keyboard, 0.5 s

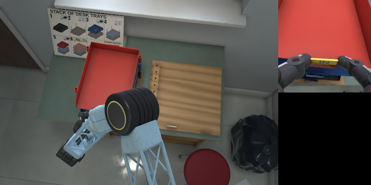R -194 1271 348, 29 59 75, 96 -22 -19, 44, tips 0 -35 176, 30 102 174, 0 33 178, -30 97 176. Camera 1522, 0 94 34, 100 0 0

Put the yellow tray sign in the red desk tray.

> d3 f4 w1 k1 j7 x15
